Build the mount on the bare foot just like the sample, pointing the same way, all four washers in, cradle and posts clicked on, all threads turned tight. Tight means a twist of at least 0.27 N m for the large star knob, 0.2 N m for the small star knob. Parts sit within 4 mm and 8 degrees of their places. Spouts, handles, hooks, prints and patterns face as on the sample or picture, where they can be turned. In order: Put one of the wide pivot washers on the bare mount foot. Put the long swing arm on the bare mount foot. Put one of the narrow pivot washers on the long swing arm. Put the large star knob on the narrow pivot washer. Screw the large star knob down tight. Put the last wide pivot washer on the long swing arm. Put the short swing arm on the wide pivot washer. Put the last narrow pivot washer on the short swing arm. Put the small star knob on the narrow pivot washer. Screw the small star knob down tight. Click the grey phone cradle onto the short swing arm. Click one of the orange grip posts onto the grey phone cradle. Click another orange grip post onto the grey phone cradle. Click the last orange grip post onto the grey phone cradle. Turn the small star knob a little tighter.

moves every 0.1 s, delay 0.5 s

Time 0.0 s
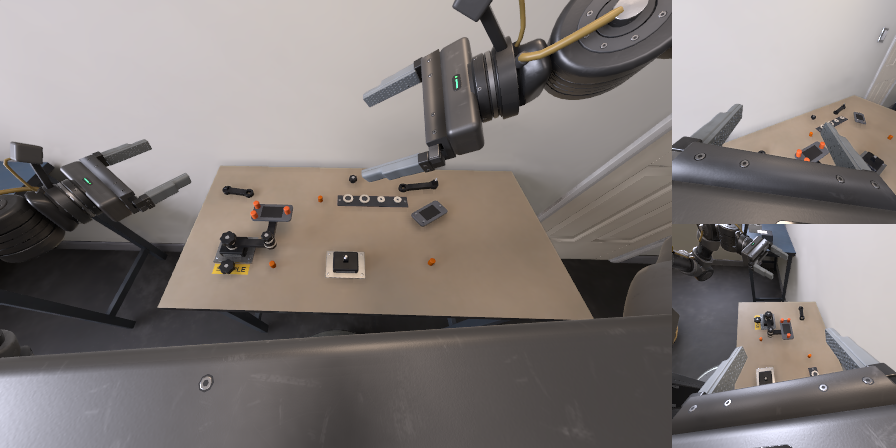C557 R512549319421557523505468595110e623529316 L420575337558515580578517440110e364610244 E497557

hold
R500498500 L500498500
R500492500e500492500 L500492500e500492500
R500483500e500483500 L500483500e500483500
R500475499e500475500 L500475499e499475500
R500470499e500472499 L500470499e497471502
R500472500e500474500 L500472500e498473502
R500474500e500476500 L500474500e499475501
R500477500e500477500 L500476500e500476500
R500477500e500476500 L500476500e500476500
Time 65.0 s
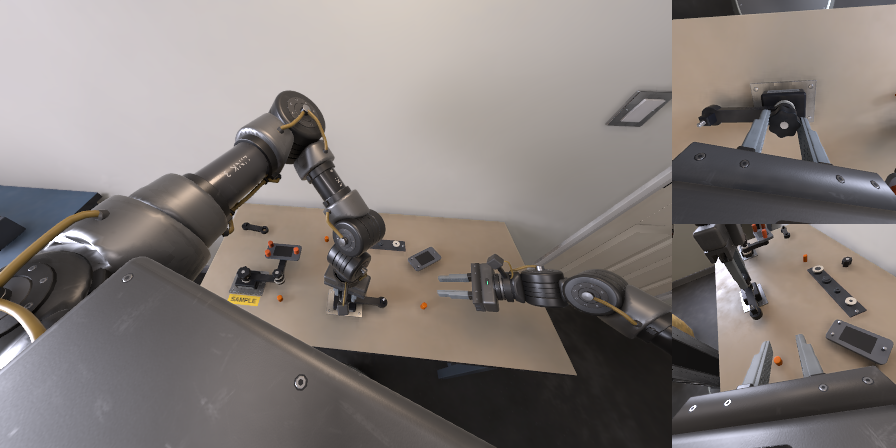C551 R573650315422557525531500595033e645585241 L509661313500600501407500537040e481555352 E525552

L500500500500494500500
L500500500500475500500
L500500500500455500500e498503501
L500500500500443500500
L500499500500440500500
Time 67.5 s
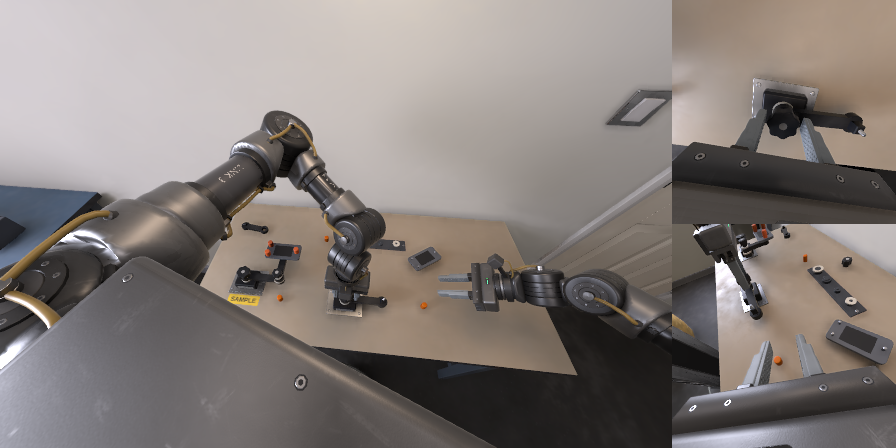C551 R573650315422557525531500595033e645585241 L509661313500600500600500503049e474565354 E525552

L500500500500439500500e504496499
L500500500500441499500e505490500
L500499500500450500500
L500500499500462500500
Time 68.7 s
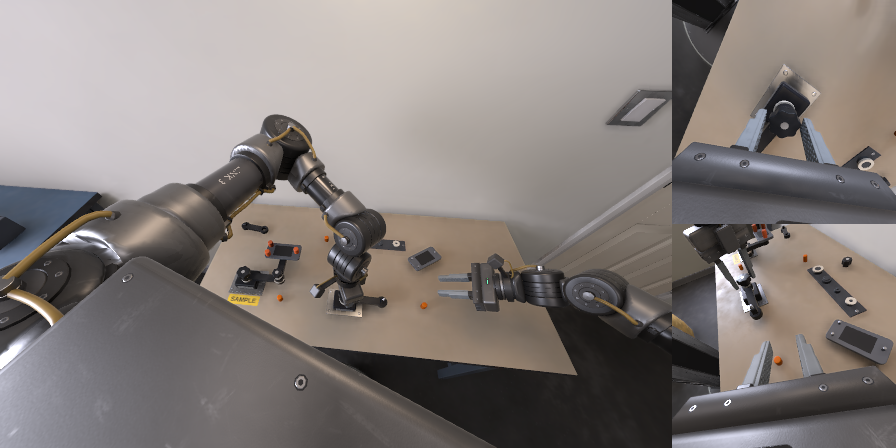C551 R573650315422557525531500595033e645585241 L509661312500600501471499596049e474566354 E525552

hold
L500500500500505500493
L500500500500524500504
L500500500500545500500e502496500
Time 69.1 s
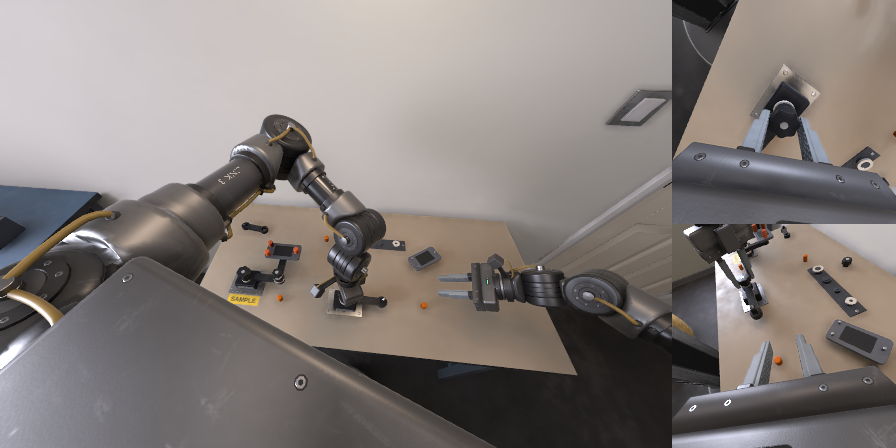C551 R573650315422557525531500595033e645585241 L509661312500600501471499596040e474566354 E525552

L500500500500558500500
L500500500500560500500e505492499
L500500500500560500500
L500500500500561500500
L500500500500561500500
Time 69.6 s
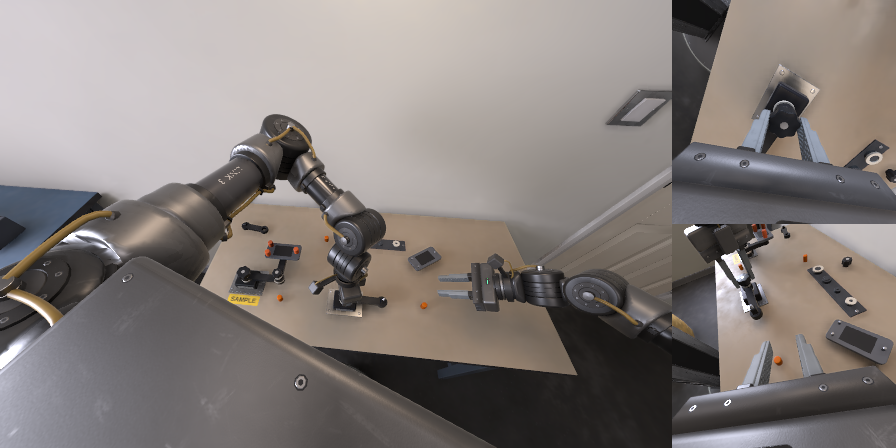C551 R573650315422557525531500595033e645585241 L509661312500600501489499599040e474566354 E525552

L500500501500561501500
L500500501500561501500e505491500
L500500501500561500500
L500500501501560500500
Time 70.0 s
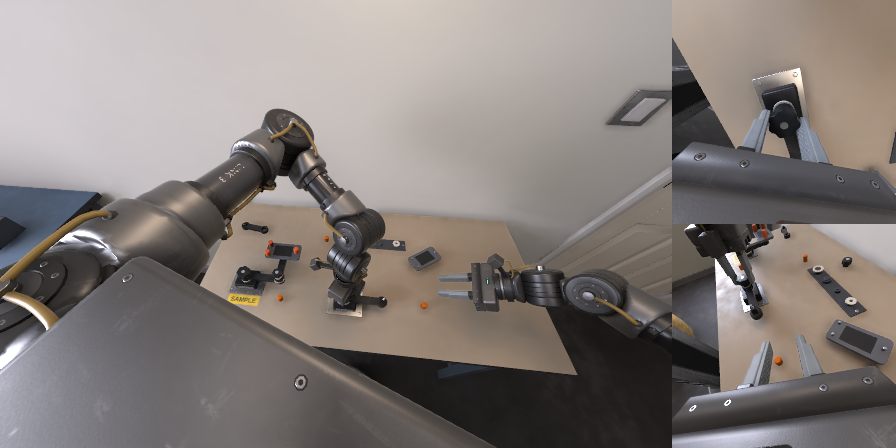C551 R573650315422557525531500595033e645585241 L509661312500600500562499578040e475563354 E525552

L501500501501560501500
L501500501501560501500e507493499
L501500501501561500500
L501500501501561500500
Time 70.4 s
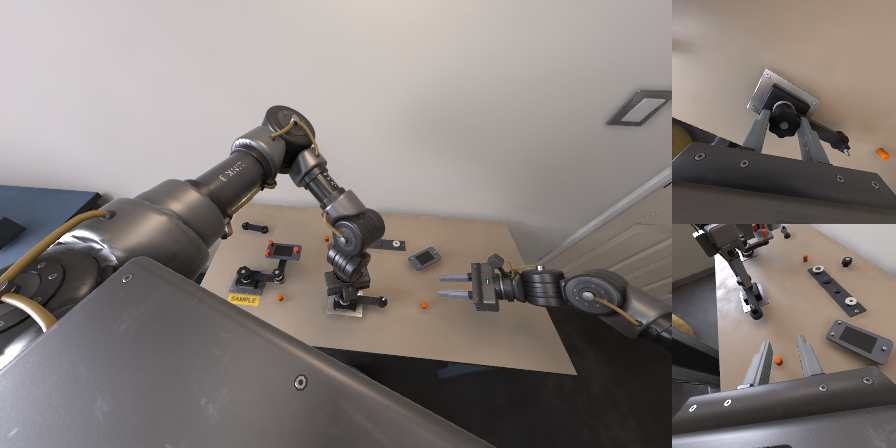C551 R574650315422557525531500595033e645585241 L509661312501600500600499500040e476561354 E525552

L501500501501561500500e507491498
L501500501501561500500
L501500500501560500500
L501500500501560500500
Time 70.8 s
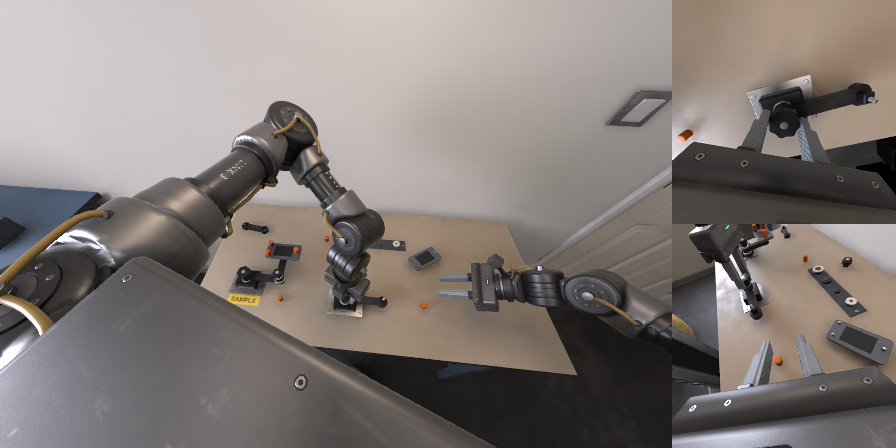C551 R574650315422557525531500595033e645585241 L509661312501600500571500429040e477559354 E525552

L502500500501560500500
L502500500501560500500e502502499
L502500500501561500500
L501500500501561500500
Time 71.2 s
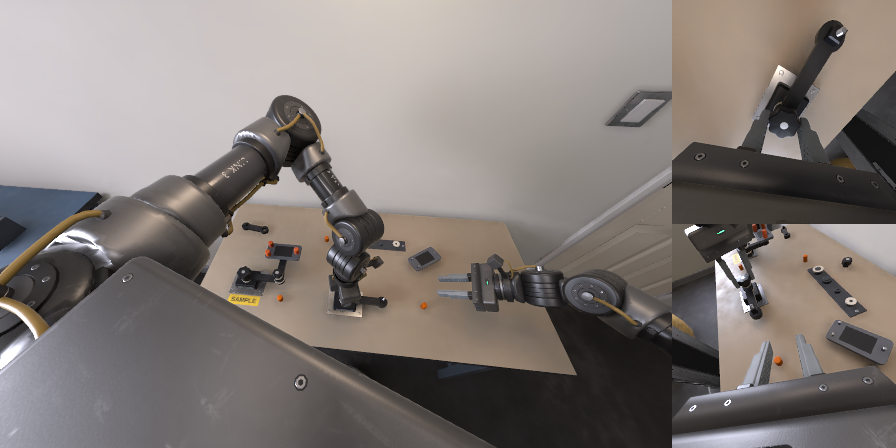C551 R574650315422557525531500595033e645585241 L508662312500600500508500400040e479557353 E525552

L501500500500561499500
L501500499500561499500
L501500499500558500500
L501500499500550500500
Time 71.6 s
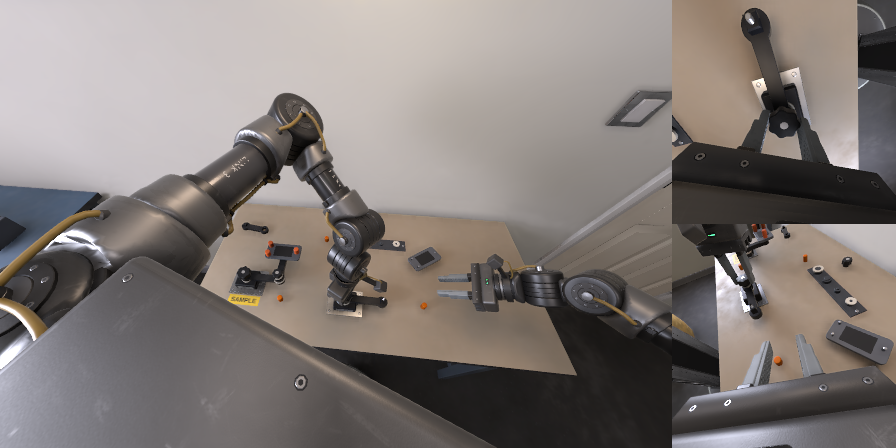C551 R573650315422557525531500595033e645585241 L509662312500600500428500431040e480556353 E525552

L501500499500538500500
L501500499500522500500
hold
hold
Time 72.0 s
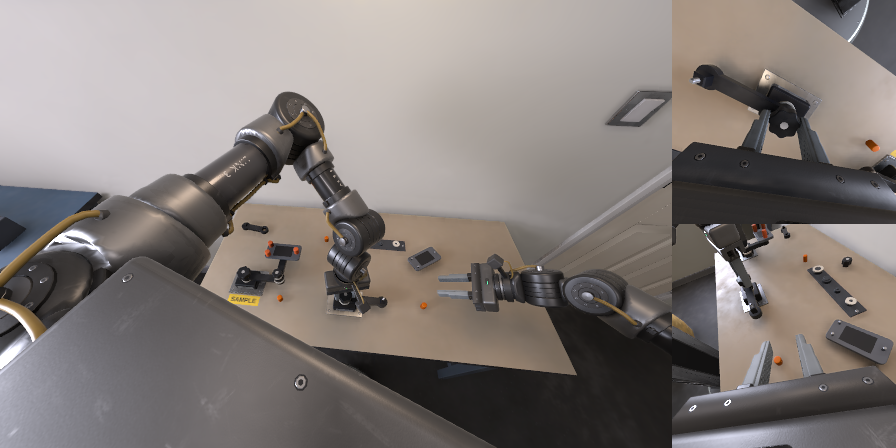C551 R573650315422557525531500595033e645585241 L508662313500600500400500494040e480556353 E525552

L501500499500500500510
L501500499500500500509
hold
L500500500500499500500
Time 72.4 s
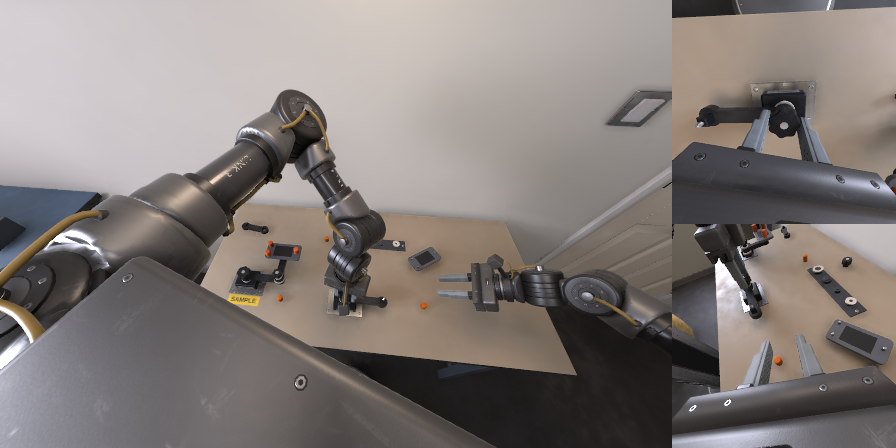C551 R573650315422557525531500595033e645585241 L509662312500600500407500537040e481554352 E525552

R500500500500500500491
R495501499500499500500 L499500500500486500500
R487504497500497500500 L499500500500465499500
R475508493499494500500 L500500500500447499500e496503502
R464511491499491500500 L499500500500440500500
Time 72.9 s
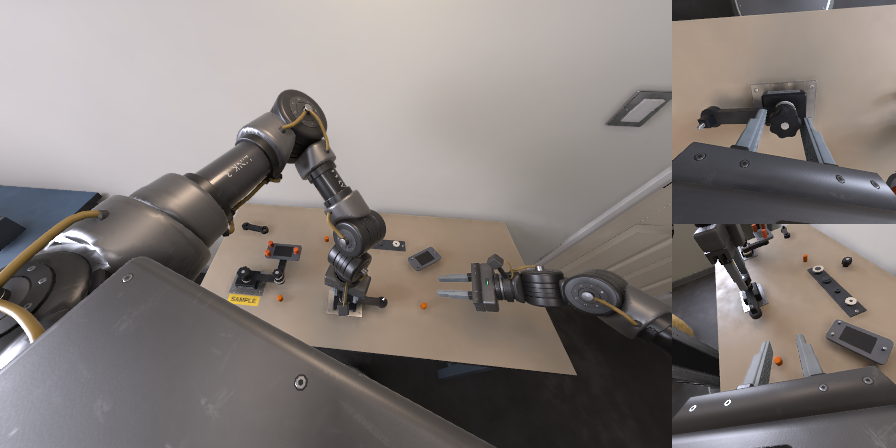C551 R573650315422557525531500595033e645585241 L509662312500600500407500538049e481555352 E525552

R457513489500489500500 L500500500500440500500
R455514488500488500500 L500500500500440500500
R461512490500490500500 L500500500500440500500
R470509493500493500500 L499500500500439500500
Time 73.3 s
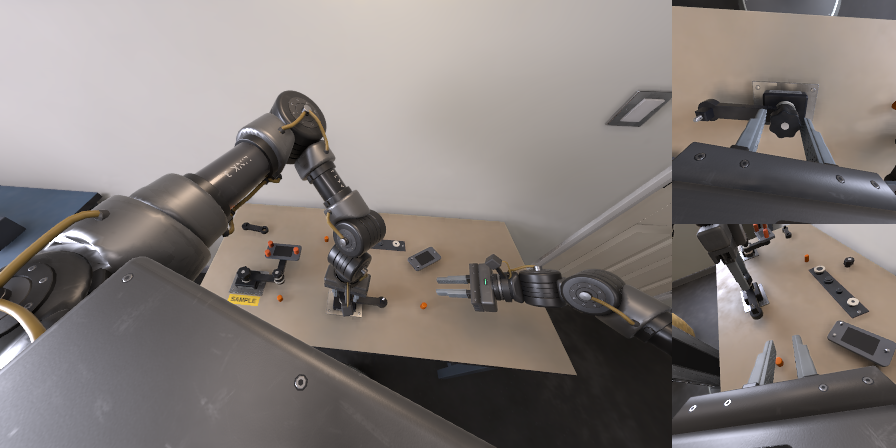C551 R571651314421557524529500596024e644587243 L509662312500600500401500510049e480556353 E525552

R483506495500496500500 L500500500500439500500e497504501
L500500500500439500500
L501500500500439500500
L500500499500439500500
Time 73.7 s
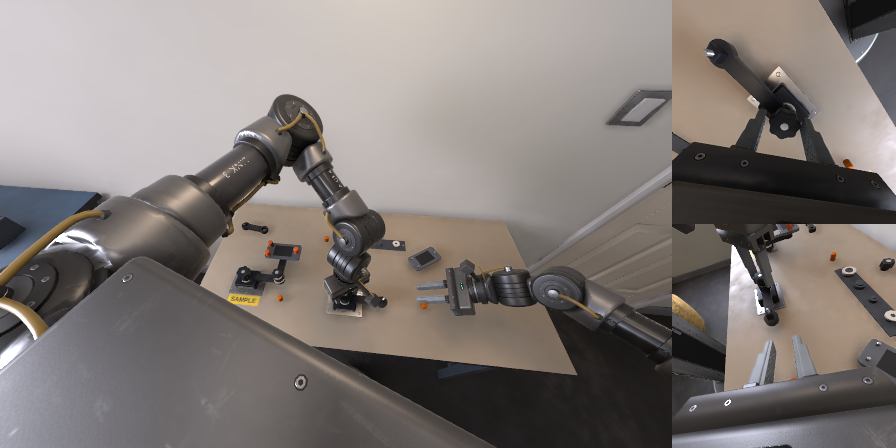C551 R555656310419557512515500599024e638591251 L509661312500600500423500437049e479558353 E525552

L500500500500440500500
L499500500500439500500e499504499
L500500500501440500500
L500500500501440500500
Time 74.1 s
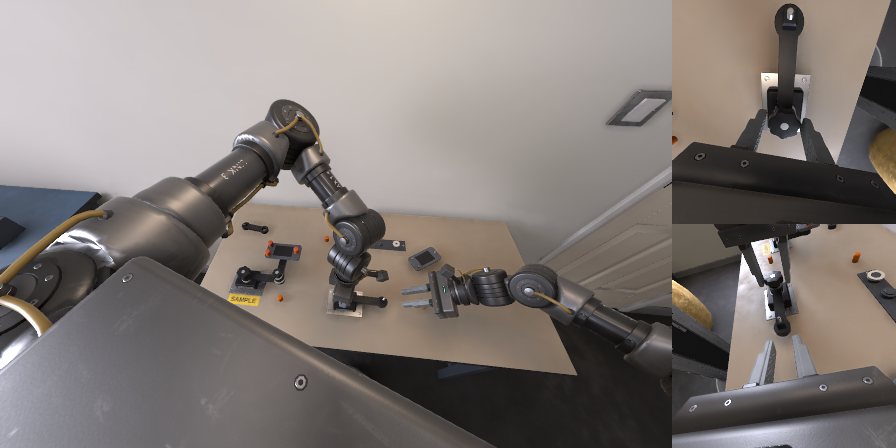C551 R549658309418557508510500600024e636593253 L509661312500600500481500402049e478559353 E525552

L500500499500440500500
L499500500500439500500
L500500500500439499500e498503500
L500500500500440500500
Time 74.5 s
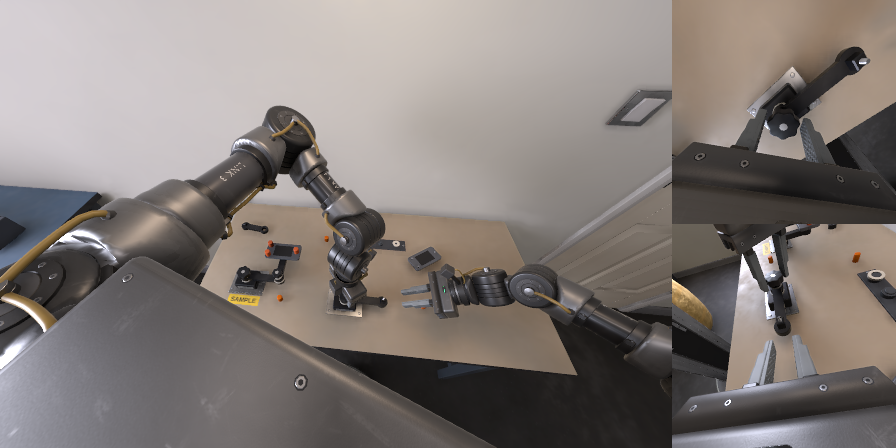C551 R549658309418557508510501600024e636592253 L509661312500600500565500424049e476562354 E525552

L500499500500439500500
L500500500500440500500
L500500500500440500500
L500500500500440500500
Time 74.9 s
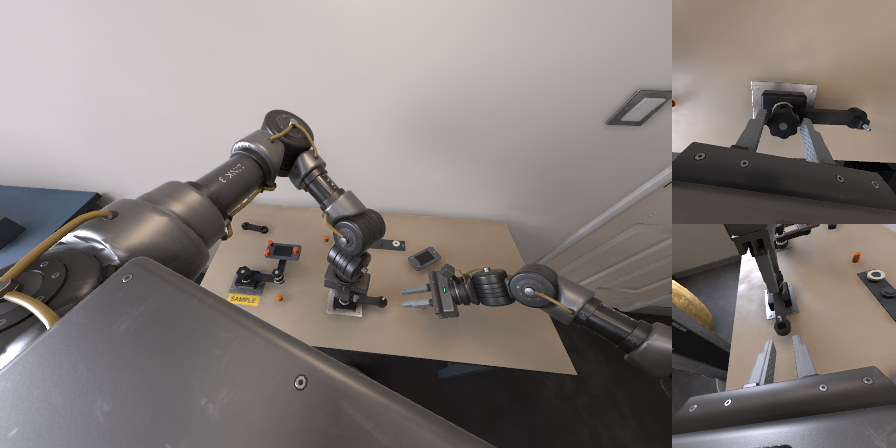C551 R549657309418557508510500600024e636592253 L509661312500600500599500484049e474564354 E525552

L500499500500439500500e498504500
L500500500500439500500e500502499
L500500499500446500500e504493500
L500500500500455500500e506491499
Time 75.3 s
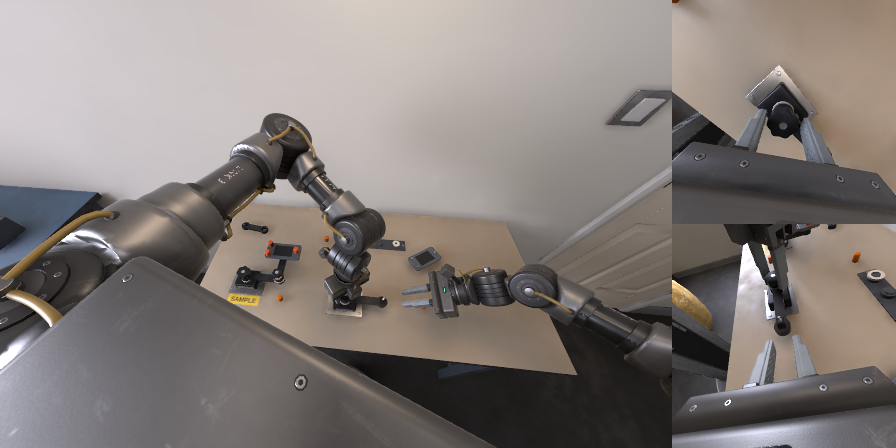C551 R549658309418557508510500600024e636592253 L509661312500600500575500567049e473567354 E525552

L500500500500471500500
L500500500500485500500
hold
L499500500500500500485
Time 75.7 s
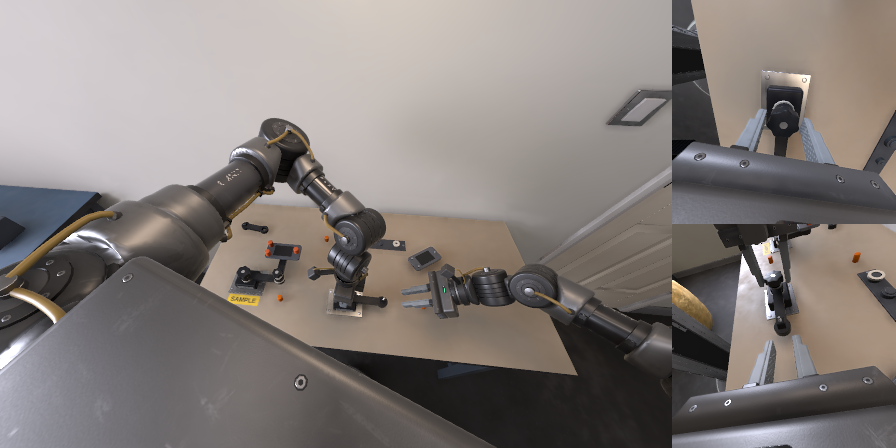C551 R549657309418557508510501600024e636592253 L509661312500600500505500600049e473567354 E525552

hold
hold
hold
hold
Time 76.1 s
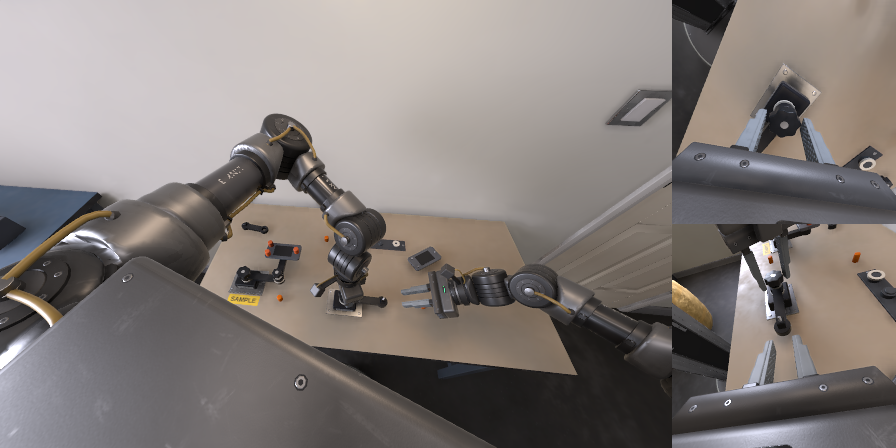C551 R549658309418557508510501600024e636592253 L509661312500600500470500595049e474566354 E525552

L500500500500500500493
L500500500500500500504
hold
hold
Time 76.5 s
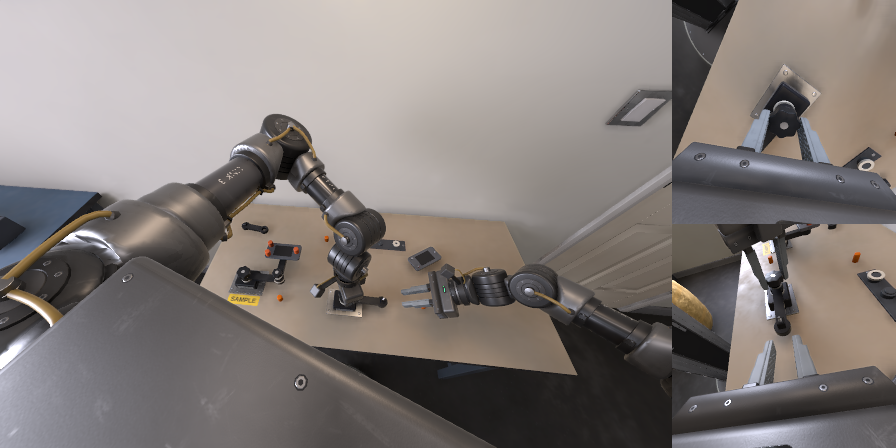C551 R549658309418557508510501600024e636592253 L509661312500600500471500596040e474566354 E525552

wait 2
L500500500500523500500
L500500500500546500500
L500500500500561500500e504493500
L500500500500562500500
L500500500500563500500
L500500500500563500500
L500500501500563500500e504493499
L500500501500563500500
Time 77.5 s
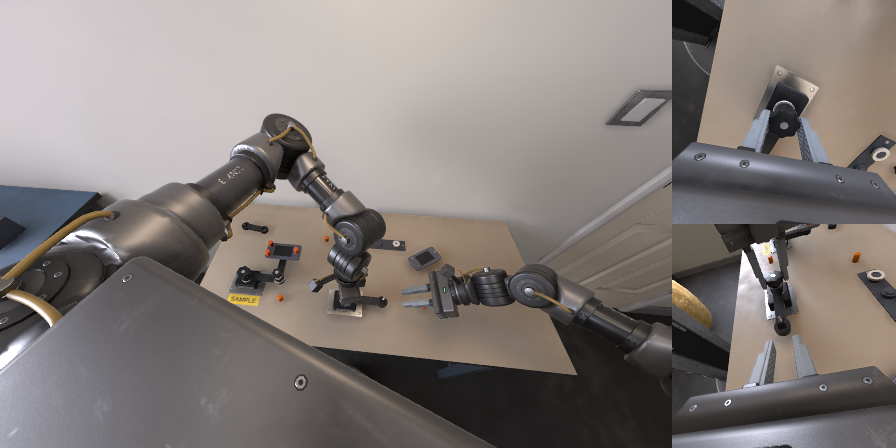C551 R549658309418557508510500600024e636593253 L509661312500600500507500600040e474565354 E525552

L500500501500563500500
L500500501500563500500e504493499
L501500501500563500500
L501500501500563500500
